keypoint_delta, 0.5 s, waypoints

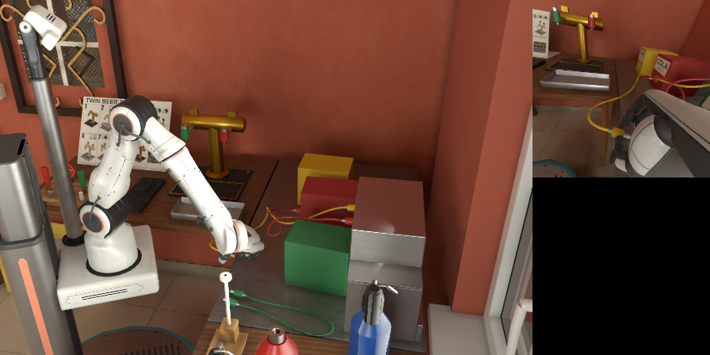R -141 1055 1414, -34 89 29, 56 -6 82, 4, tips 26 48 153, 27 82 156, 9 65 87, -15 62 79, -32 60 71. Base. Camera 1072, -1 48 88, 100 2 0

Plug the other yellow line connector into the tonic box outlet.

R524508467519500524521500511t502514494i502485491m500499501r500500500l501500500 B500500500
